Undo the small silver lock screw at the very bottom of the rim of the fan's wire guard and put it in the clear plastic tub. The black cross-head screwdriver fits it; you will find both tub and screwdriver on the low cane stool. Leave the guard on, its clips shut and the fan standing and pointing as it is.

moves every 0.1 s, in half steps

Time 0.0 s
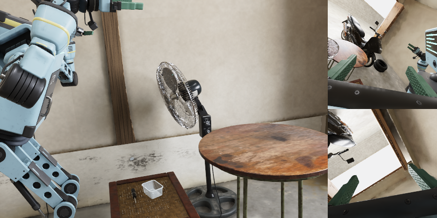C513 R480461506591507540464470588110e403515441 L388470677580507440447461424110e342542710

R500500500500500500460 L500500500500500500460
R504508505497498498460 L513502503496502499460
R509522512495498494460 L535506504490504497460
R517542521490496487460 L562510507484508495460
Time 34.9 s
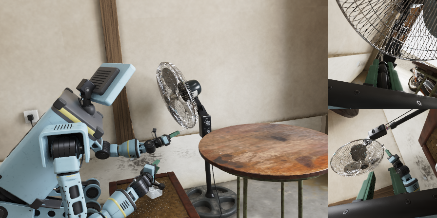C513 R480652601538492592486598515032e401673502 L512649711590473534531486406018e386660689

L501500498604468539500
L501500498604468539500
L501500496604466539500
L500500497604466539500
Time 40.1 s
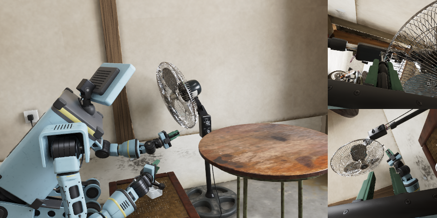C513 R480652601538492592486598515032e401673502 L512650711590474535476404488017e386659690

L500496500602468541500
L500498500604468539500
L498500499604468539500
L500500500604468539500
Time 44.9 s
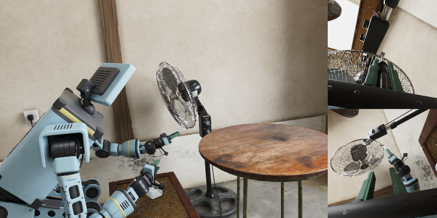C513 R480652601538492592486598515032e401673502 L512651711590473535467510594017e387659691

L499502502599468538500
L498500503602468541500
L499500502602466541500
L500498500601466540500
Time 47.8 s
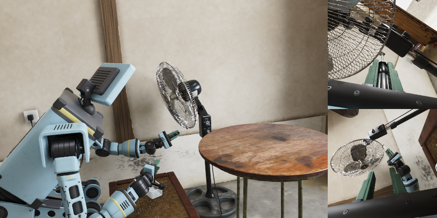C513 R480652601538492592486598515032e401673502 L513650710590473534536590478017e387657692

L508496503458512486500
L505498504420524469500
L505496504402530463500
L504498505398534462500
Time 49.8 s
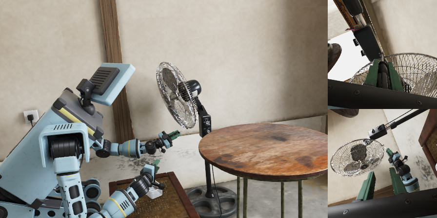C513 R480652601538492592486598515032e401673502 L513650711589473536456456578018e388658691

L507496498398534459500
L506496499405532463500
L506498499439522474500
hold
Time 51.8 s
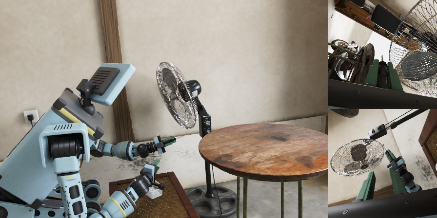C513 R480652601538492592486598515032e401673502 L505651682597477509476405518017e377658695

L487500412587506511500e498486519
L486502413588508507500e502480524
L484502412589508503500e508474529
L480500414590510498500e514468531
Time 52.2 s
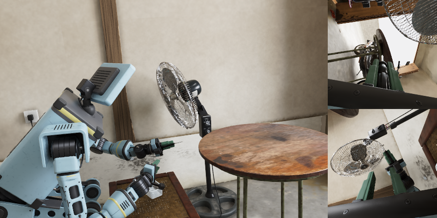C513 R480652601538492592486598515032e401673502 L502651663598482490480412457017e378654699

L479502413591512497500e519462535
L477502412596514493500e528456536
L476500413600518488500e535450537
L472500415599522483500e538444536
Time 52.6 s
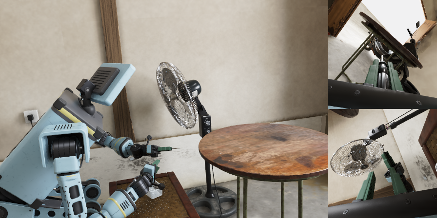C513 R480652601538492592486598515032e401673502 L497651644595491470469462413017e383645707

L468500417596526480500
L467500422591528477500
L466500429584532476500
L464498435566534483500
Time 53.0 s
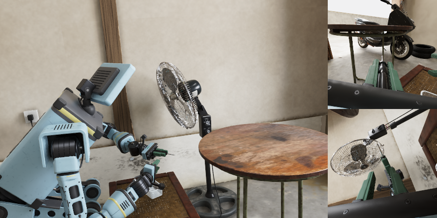C513 R480652601538492592486598515032e401673502 L489651627585503448449528418017e393632713

L462496441547534491500
L461496442533534500500
L460496444521530506500
L464498442512520507500
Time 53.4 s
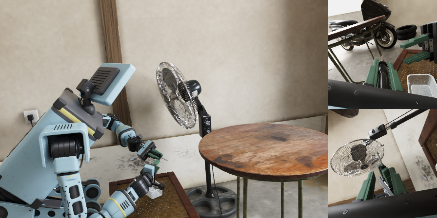C513 R480652601538492592486598515032e401673502 L481650614571517431433548443017e401619715

L469504441
L480504454502502501500
R500500500500500500468 L487502467
L493502482
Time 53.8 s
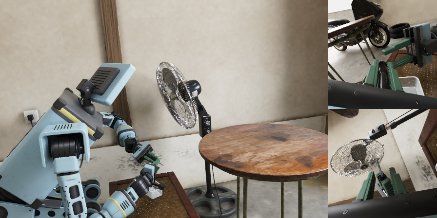C513 R480652601538492592486598515030e401673502 L476650604568520429430549447017e408618712

hold
hold
hold
hold
hold
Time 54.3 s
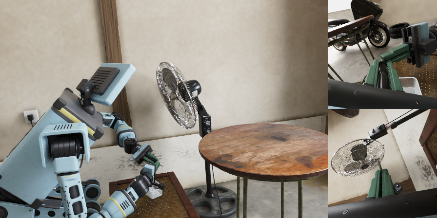C513 R480651601539491592486598515003e401673502 L475651603568520429430549447017e409618711

hold
R500504500500500500510
R500504500499500502509
hold
hold
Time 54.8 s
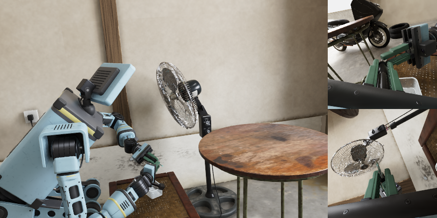C513 R480652601539492592486598515012e401673502 L475650603568520429430549447017e409618711

R504498505
R507496510
R507496513500500500488
hold
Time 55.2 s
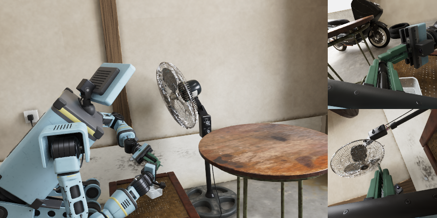C513 R481651603539492592486598515004e402673504 L475651604568520429431549447017e408618711

R500500503
hold
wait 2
L500498497500502500517
hold
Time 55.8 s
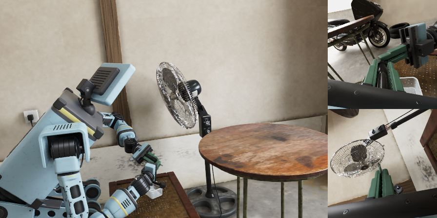C513 R481651603539492592486598515003e402673504 L475650603568520429430549447027e408618711

hold
hold
R501500498 L492492501
R506502495 L479478504
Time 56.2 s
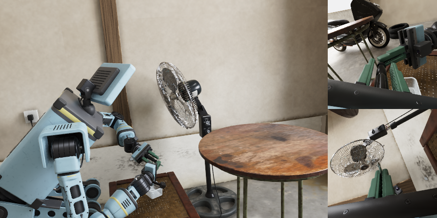C513 R481651603539492592486598515003e403673504 L474649604567520429430549448034e408618712

R511502489 L471462515500496500500
R515504484 L470450532501490496500e474460528
R513510480496502502500 L494464551500484493500
R505516476490504510500 L534494564501476488500
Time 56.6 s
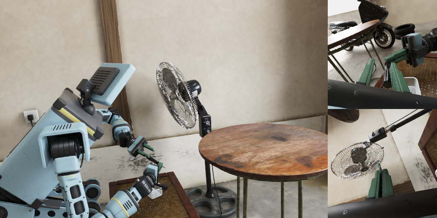C513 R484653599539494592484598513003e404673502 L471641612574517435437551442034e403611717

R489520479484506521500 L561518575501470486500
R475522483481508525500 L569524581501468486500
R469522488479510527500 L565522586501468486476
R466522489477512527500 L561518587501468486500
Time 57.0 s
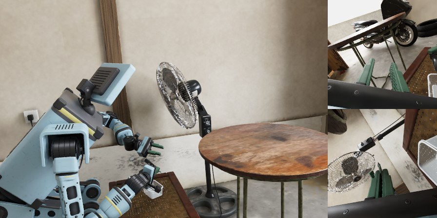C513 R478658596544515588467594500003e397673502 L486646629589510455458558430027e398617717

R466522489475512529500 L556516591501468486500
R464522488478512529500 L553514596501468486500e491514498
R464524488478510529500 L549512598501468486500e494512498
R463522489477510527500 L546510598501468486500e495514496
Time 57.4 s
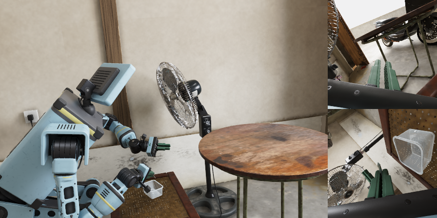C513 R471663593545540580447584488003e389675509 L497649650597500477482561423010e395621717

R461522488477510527500 L542508600501470486500e498512496
R463522486478510529500 L538506602501470486500e498510496
R463522486478510529500 L534504604501470486500e501510496
R460520487477510527500 L529504603500470487500
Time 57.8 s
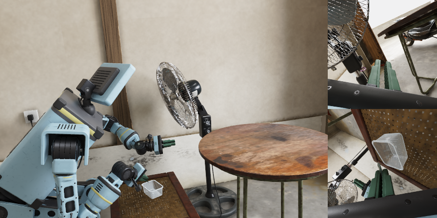C513 R462667590541561568430569480003e386675516 L505651672599490499505563422010e395623716

R460518490477510527500e533502493 L525502602500472487500
R463518489479508527500e577496446 L521500597501472488500
R464520488481508525500e587492439 L520500596501474488500
R461520485479508527500e570492468 L517500599501474488500
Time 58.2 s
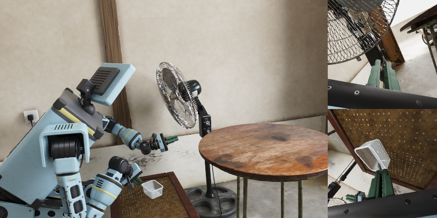C513 R454671588532578554417551476003e397675509 L510651693597481518526562426010e396625715

R461524485478510529500e545496497 L518498602500472487500
R463536486479508527500e523498503 L521494594500474490500
R467546490483506522500e508498493 L526492578500480493500
R479552494490504513500e499496479 L537486554
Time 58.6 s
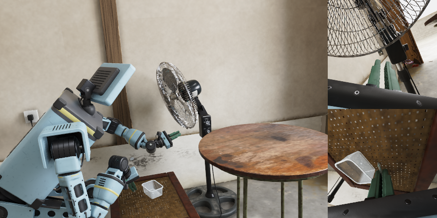C513 R447679585520589541408532476003e403674508 L515650712591474533542560432010e399626713

R492552497e494494468 L541488532500496497500
R498542499e498494470 L533490516
R500528500500500500500e499494479 L521492509
L510496503
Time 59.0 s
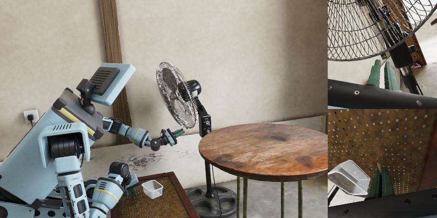C513 R446687585519590540408531476003e403673502 L522648715590473534543559432010e404626710

R500504500 L504500501
hold
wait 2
R500500500
R500504500
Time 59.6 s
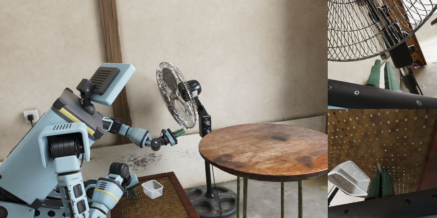C513 R446688585520589540408531476003e402673502 L522648715590474534543560432010e405626710

R500506500
R500506500
R500506500
R500506500e505498494
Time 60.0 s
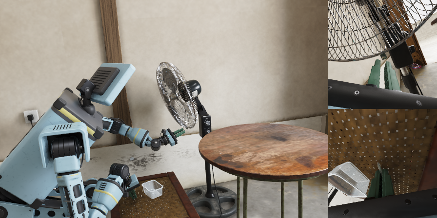C513 R446689585520590540408531476003e402673501 L522648715590474534543560432010e405626710

R500504500e508498493
R502504501
R500506500
R500506500
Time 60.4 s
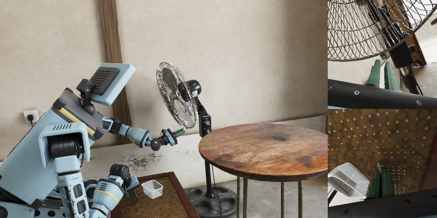C513 R446690585520589540408531476003e403673500 L522648715590474534543560432010e405626710

R500506500
R500506500
R500506500
R500506500e503498492
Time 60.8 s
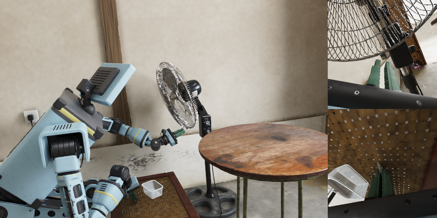C513 R446691585520590540408531476003e402673500 L522648715590474534543560432010e405626710

R500506500e506498492
R500506500
R500500500500500500500
hold
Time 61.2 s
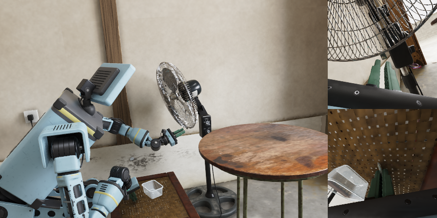C513 R446692585519589541408531477003e403672499 L522648715590474534543560432010e405626710

hold
hold
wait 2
R500500500498500499515
R500498500 L503500500
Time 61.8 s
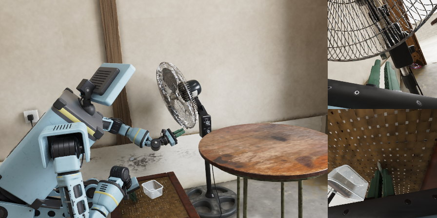C513 R446692585520589541408531476012e403672499 L522648715590474534543560432010e405626710

hold
R498498499 L503498500
R500496500
R501494498 L503498500
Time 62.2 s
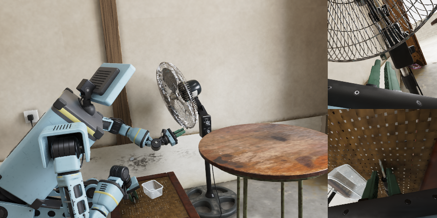C513 R446691585520589540408531476018e403672499 L523648715590474534543560432010e405626710

R504480495
R507466488e529492492 L504498501
R514454478e558480474
R523448467e572470459
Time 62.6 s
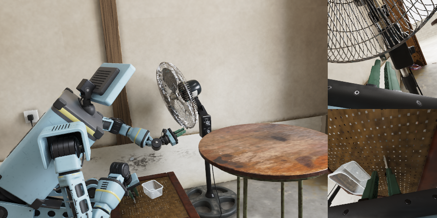C513 R448684582520589540408532476018e410670497 L523648715590474534543559432010e406626709

R533450450e558468454 L502500501500498500500
R546456437e537466448 L502498501
R552460429e527464445 L503498500
R554462426e521460443 L502498501
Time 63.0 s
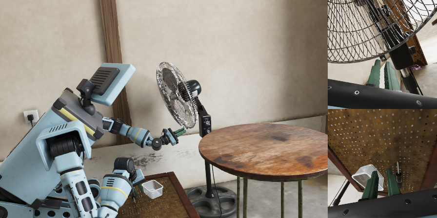C513 R457674569520589540408531476018e419663485 L524647716590474535544559432010e406626709

R556464424e515460444 L503500500
R556464427 L503498500
R545470441 L503498500
R532478459
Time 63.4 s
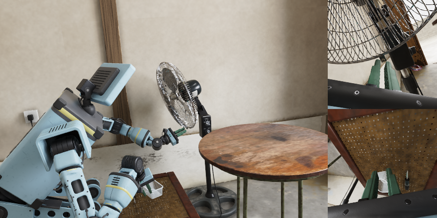C513 R468667555520589541408531476018e422655474 L524647716590474535544560433010e407626709

R517490478 L502500501
hold
hold
hold
L501500498
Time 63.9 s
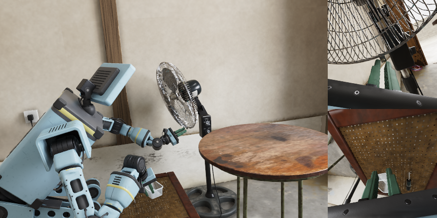C513 R470665552520589541408531476018e423653472 L525647716590474535544559432010e407626709

L504498498
L506498499
L506498502
hold
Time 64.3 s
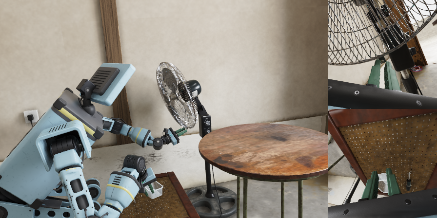C513 R470665552520589541408531476018e423653472 L526647716590474535544559432010e408626708

L503498502
hold
L503498500
L503500500
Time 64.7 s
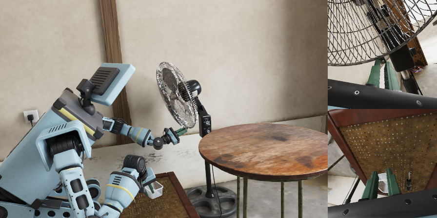C513 R470665552520589541408531476018e423653472 L526647716590474535544559432010e408626708

L503500502
L503498502
L504498501
L504498501
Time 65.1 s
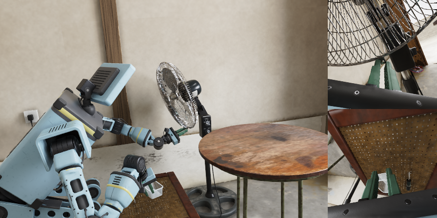C513 R470665552520589541408531476018e423653472 L527647716590474535544559432010e408626708

hold
L503496502
L500500500
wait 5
L497498500
L497498500500500500490
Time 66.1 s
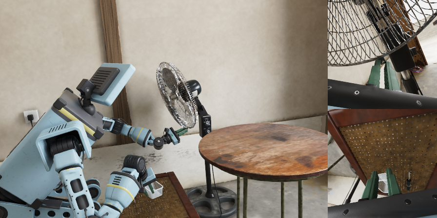C513 R470665552520589541408531476018e423653472 L527647716590474535543559432010e408626708

hold
hold
hold
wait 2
L500500497464512485500
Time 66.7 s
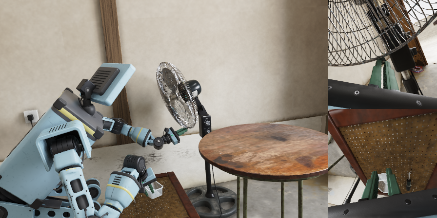C513 R470665552520589541408531476018e423653472 L527647716590474535544557430006e408626708

L501500496428522470500
L501500496414526464500
L501500496414528464500
L501498496411528465500e498508496
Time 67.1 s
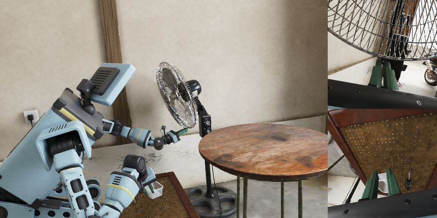C513 R470665552520589541408531476018e423653472 L527647715590473535534492406007e407630707

L501498496411528465500
L502498494413526466500
L501496496419524468500
L498498496449516478500
